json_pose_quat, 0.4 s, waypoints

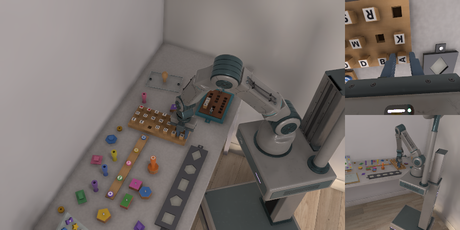R 405 -190 46, -1 0 -100, -80 60 0, 28. Base. Camera 771 822 1413, -19 -63 -75, -97 24 5
{"arm": {"position": [0.405, -0.190, 0.046], "rotation": [0.004, 0.448, -0.894, -0.001], "gripper": 0.028}, "base": [0.000, 0.000, 0.000]}

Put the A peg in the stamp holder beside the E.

{"arm": {"position": [0.405, -0.190, 0.043]}}
